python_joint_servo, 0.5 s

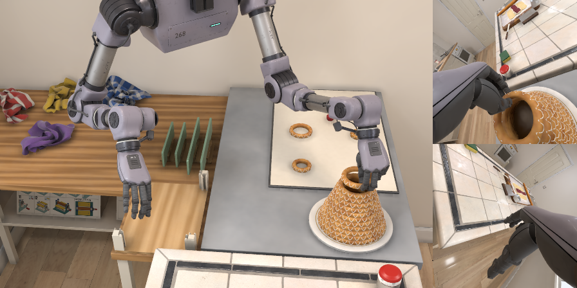R joints -20 22 135 -1 -79 9, 360 -379 252, 0 -29 -96, 100 0 0, 96, tips 15 -12 123, 26 105 124, 5 106 125, -16 106 122, -40 102 103. L joints 26 -1 83 12 -77 -22, 606 228 202, -4 2 -100, -92 39 4, 9, tips 16 -36 123, 22 -60 125, 5 -59 125, -12 -43 56, -28 -40 51. Torso joints 717. Base. Camera 1445 -759 1253, -70 41 -59, 53 85 -3
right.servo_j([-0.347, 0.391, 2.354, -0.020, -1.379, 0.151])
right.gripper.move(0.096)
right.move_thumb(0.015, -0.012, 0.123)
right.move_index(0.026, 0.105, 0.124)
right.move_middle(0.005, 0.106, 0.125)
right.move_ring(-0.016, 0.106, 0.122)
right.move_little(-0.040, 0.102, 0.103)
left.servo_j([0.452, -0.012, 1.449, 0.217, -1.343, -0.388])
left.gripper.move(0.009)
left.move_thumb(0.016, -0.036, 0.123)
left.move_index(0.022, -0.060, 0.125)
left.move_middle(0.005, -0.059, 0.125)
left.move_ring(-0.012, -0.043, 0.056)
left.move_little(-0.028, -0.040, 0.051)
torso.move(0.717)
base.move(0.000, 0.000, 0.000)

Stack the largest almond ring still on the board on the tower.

left.servo_j([0.446, -0.015, 1.431, 0.209, -1.320, -0.395])
left.gripper.move(0.000)
left.move_thumb(0.016, -0.043, 0.121)
left.move_index(0.022, -0.055, 0.124)
left.move_middle(0.005, -0.056, 0.123)
left.move_little(-0.027, -0.040, 0.052)
